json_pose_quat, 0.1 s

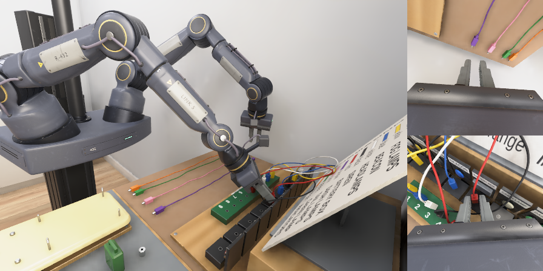R 701 88 49, 64 31 -71, 44 -90 0, 16. L 573 358 102, -4 37 -93, -99 -11 0, 16. Base. Camera 760 -419 382, -45 83 -34, 86 50 7
{"right": {"position": [0.701, 0.088, 0.049], "rotation": [0.086, -0.900, -0.207, -0.374], "gripper": 0.016}, "left": {"position": [0.573, 0.358, 0.102], "rotation": [0.127, -0.730, 0.657, 0.140], "gripper": 0.016}, "base": [0.000, 0.000, 0.000]}

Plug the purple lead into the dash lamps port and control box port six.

{"right": {"position": [0.696, 0.086, 0.051]}, "left": {"position": [0.573, 0.359, 0.101], "rotation": [0.134, -0.723, 0.662, 0.145]}}
